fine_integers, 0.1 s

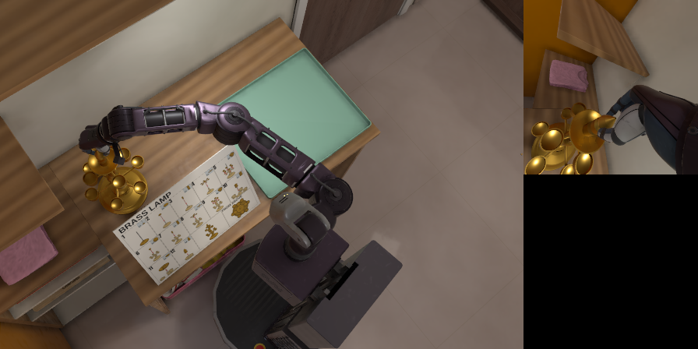R 617 130 355, 0 0 -100, 77 63 0, 12, tips 13 21 105, 13 53 105, 6 38 52, -8 35 48, -18 34 44. Base. Camera 28 262 1688, 16 -27 -95, -75 -66 6
61717,12972,35471,-13442,-28373,54,1209,1253,2082,10471,1269,5309,10542,583,3793,5248,-836,3478,4776,-1813,3371,4362,0,0,0

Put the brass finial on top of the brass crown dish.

61757,13068,35369,-13438,-28373,53,0,1354,3982,9872,1569,3524,9933,582,3796,5241,-843,3488,4749,-1812,3468,4266,6,-19,5
